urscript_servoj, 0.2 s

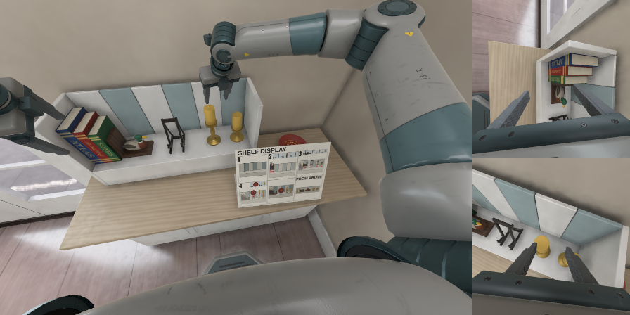R joints 105 23 -102 97 -104 67 65, 731 -31 1156, 48 13 -87, 25 -97 -1, 72. L joints 71 70 -50 120 -110 103 143, 574 466 1180, 40 18 -90, 89 15 43, 112. Torso joints 806. Base. Camera 129 -10 1524, 60 -11 -79, -17 -99 0
servoj([1.8249, 0.3957, -1.7741, 1.6844, -1.8171, 1.1772, 1.1290]) # right
rq_move(112) # right
servoj([1.2404, 1.2179, -0.8781, 2.1010, -1.9198, 1.7917, 2.4899]) # left
rq_move(32) # left
set_torso([0.806])
set_base([0.000, 0.000, 0.0000])

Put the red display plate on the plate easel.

servoj([1.8497, 0.4888, -1.7487, 1.6249, -1.7514, 1.1597, 1.0171]) # right
servoj([1.2407, 1.2175, -0.8780, 2.0992, -1.9174, 1.7934, 2.4885]) # left
